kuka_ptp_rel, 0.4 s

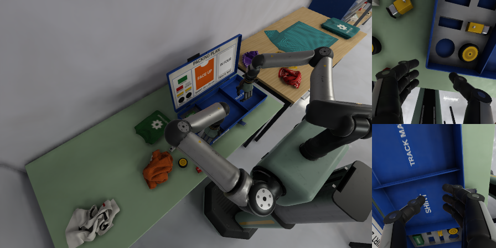R joints 123 51 -130 106 -72 16 -33, 509 -338 150, -1 0 -100, -99 13 1, 34, tips 0 -27 145, 23 25 147, 0 25 147, -23 25 147. L joints 110 19 -111 119 -68 9 -75, 422 51 119, 1 -1 -100, 12 -99 1, 60, tips 0 40 145, 23 -38 147, 0 -38 147, -23 -38 147. Torso joints 707. Base. Camera 170 489 1053, 39 -35 -85, -64 -77 3

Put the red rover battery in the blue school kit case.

R: GRIP(33.6)
L: PTP_REL {A1 -0.98, A2 4.33, A3 -0.07, A4 5.64, A5 -1.00, A6 -2.97, A7 15.00}
L: GRIP(60.0)
